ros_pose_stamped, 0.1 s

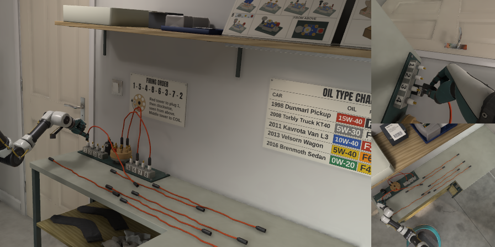R 686 -220 935, 59 -53 -61, 68 73 4, 3, tips 16 35 124, 16 59 126, 7 45 63, -10 43 56, -22 42 50. Base. Camera -1100 -1555 1595, 89 37 -25, 40 -91 6
pose: {position: {x: 0.6856, y: -0.2195, z: 0.9355}, orientation: {x: 0.337, y: 0.830, z: -0.148, w: 0.418}}
gripper: {position: 0.0025}
thumb: {thumb_x: 0.0164, thumb_y: 0.0347, thumb_z: 0.1244}
index: {index_x: 0.0157, index_y: 0.0595, index_z: 0.1259}
middle: {middle_x: 0.0067, middle_y: 0.0449, middle_z: 0.0626}
ring: {ring_x: -0.0101, ring_y: 0.0430, ring_z: 0.0557}
little: {little_x: -0.0224, little_y: 0.0420, little_z: 0.0504}
base: {forward: 0.0000, left: 0.0000, turn_left: 0.000}

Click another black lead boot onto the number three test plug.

pose: {position: {x: 0.7124, y: -0.2368, z: 0.9272}, orientation: {x: 0.311, y: 0.822, z: -0.167, w: 0.448}}
gripper: {position: 0.0000}
thumb: {thumb_x: 0.0173, thumb_y: 0.0523, thumb_z: 0.1185}
index: {index_x: 0.0186, index_y: 0.0420, index_z: 0.1197}
middle: {middle_x: 0.0066, middle_y: 0.0449, middle_z: 0.0625}
ring: {ring_x: -0.0102, ring_y: 0.0429, ring_z: 0.0562}
little: {little_x: -0.0220, little_y: 0.0420, little_z: 0.0503}
